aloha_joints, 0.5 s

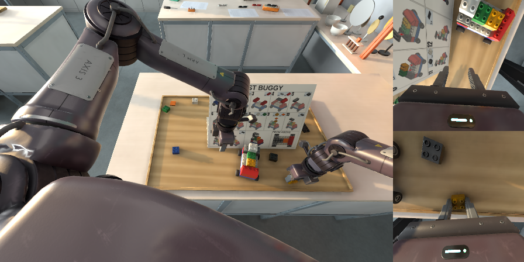R joints 89 45 -123 93 -56 -2 106, 469 -258 29, 0 0 -100, 52 -86 0, 31. L joints 102 19 -119 99 -63 7 -75, 454 64 128, 0 0 -100, -90 -44 0, 48. Torso joints 887. Base. Head 24 56. Camera 122 28 686, 51 23 -83, 40 -92 0
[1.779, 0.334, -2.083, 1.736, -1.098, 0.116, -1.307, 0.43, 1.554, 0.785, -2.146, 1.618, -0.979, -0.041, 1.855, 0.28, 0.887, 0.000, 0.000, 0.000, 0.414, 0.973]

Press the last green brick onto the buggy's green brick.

[1.825, 0.684, -2.196, 1.922, -1.064, 0.031, -1.201, 0.43, 1.558, 0.787, -2.144, 1.621, -0.984, -0.037, 1.855, 0.18, 0.884, 0.000, 0.000, 0.000, 0.413, 0.973]
